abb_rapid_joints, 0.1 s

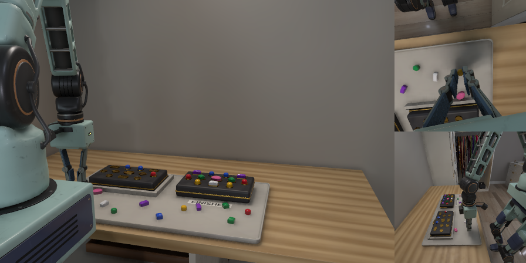R joints -18 38 3 115 -5 27 17, 440 152 54, 0 0 -100, -12 99 0, 14. Torso joints 415. Base. Camera -350 -375 417, 95 23 -23, 24 -97 0
MoveAbsJ [-17.5,38.3,3.4,115.0,-4.9,27.0,17.5], vmax, fine, tool0;
g_MoveTo 14.2;
Set_torso [414.5];
Set_base [0.0,0.0,0.0];

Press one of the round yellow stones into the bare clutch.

MoveAbsJ [-14.5,40.3,4.0,107.1,-4.9,32.8,14.5], vmax, fine, tool0;
g_MoveTo 0.0;
